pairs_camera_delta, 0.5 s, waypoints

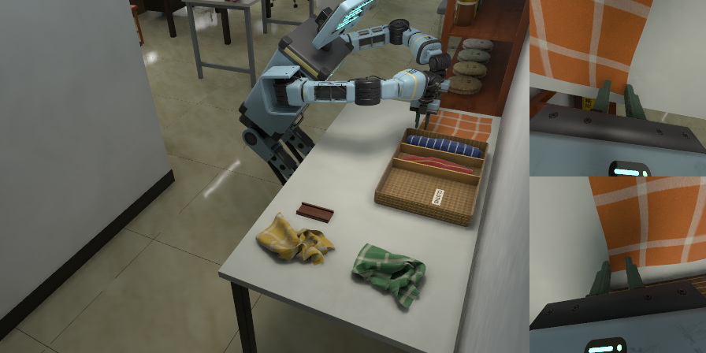R 680 -221 1875, 7 80 60, 88 22 -41, 26. L 781 -334 2013, 7 80 60, -88 -23 42, 25. Base. Camera 1825, -7 -80 -60

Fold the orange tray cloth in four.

R: position x=+5 y=+17 z=+11 rotation rx=+0.1 ry=+0.0 rz=-0.1 | L: position x=+4 y=+16 z=+11 rotation rx=+0.1 ry=+0.0 rz=+0.0 | base forward=+0 left=+0 turn_left=+0.0
